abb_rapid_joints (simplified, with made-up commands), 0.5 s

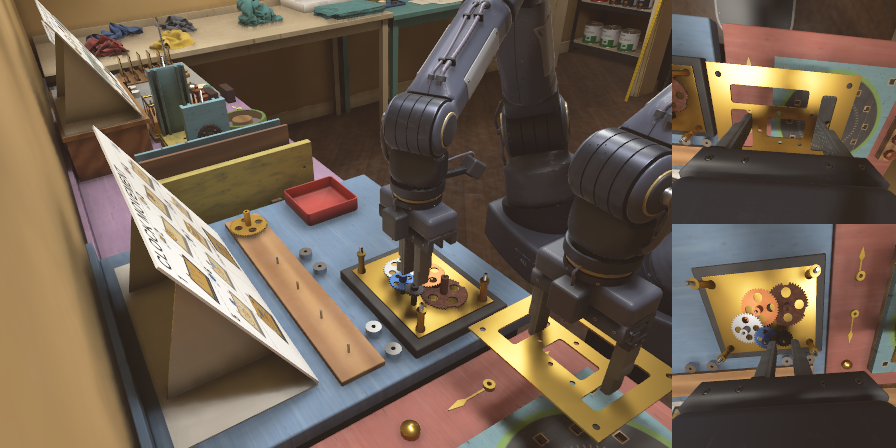R joints -43 41 -22 84 -4 66 26, 479 -20 87, 0 0 -100, -1 100 0, 20. L joints -44 22 -45 101 -5 63 4, 431 210 105, 0 0 -100, -1 100 0, 88. Torso joints 453. Base. Camera 835 442 553, -38 -74 -55, -87 48 -5
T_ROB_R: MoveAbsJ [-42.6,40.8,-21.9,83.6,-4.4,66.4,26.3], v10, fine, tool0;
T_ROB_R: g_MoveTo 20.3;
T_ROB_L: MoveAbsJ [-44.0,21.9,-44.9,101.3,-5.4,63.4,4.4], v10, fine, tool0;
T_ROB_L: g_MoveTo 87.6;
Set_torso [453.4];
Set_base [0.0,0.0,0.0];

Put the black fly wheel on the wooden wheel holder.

T_ROB_R: MoveAbsJ [-42.2,41.7,-21.7,85.3,-4.4,63.9,26.3], v30, fine, tool0;
T_ROB_L: MoveAbsJ [-44.0,22.0,-44.8,101.2,-5.3,63.4,4.4], v10, fine, tool0;
T_ROB_L: g_MoveTo 77.7;
Set_base [0.0,-0.1,0.0];
